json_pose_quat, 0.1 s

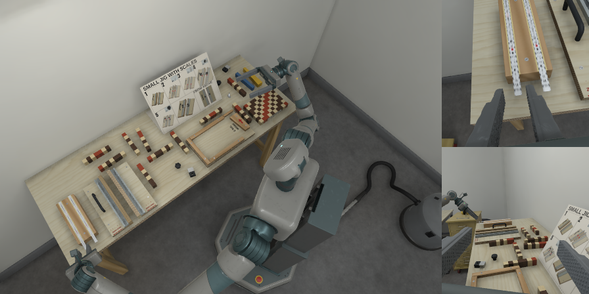R 403 -455 304, 60 80 -7, 78 -60 -19, 128. L 711 528 82, 58 -27 -77, -42 -91 0, 32. Base. Camera 106 477 1472, 19 -43 -88, -90 -44 2
{"right": {"position": [0.403, -0.455, 0.304], "rotation": [0.361, -0.682, -0.265, -0.578], "gripper": 0.128}, "left": {"position": [0.711, 0.528, 0.082], "rotation": [0.074, 0.917, -0.204, 0.333], "gripper": 0.032}, "base": [0.000, 0.000, 0.000]}

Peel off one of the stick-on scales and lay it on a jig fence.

{"right": {"rotation": [0.361, -0.682, -0.265, -0.579]}, "left": {"position": [0.725, 0.519, 0.061], "rotation": [0.074, 0.917, -0.204, 0.334]}}
